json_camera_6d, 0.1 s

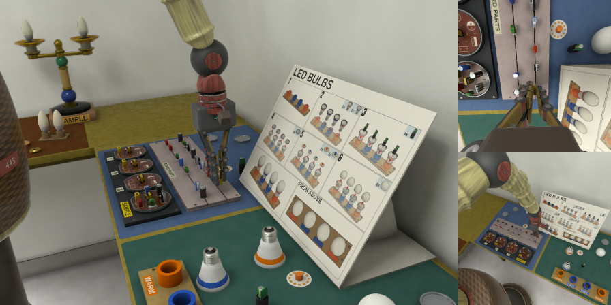R -25 52 1032, 6 92 39, 93 -20 32, 8. Base. Camera 1286, -6 -92 -39
{"arm": {"position": [-0.025, 0.052, 1.032], "rotation": [-0.373, -0.339, 0.864, 0.926, -0.197, 0.323], "gripper": 0.008}, "base": [0.000, 0.000, 0.000]}

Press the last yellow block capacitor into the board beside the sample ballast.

{"arm": {"position": [-0.058, 0.038, 1.037], "rotation": [-0.373, -0.339, 0.864, 0.926, -0.192, 0.325], "gripper": 0.000}, "base": [0.000, 0.000, 0.000]}
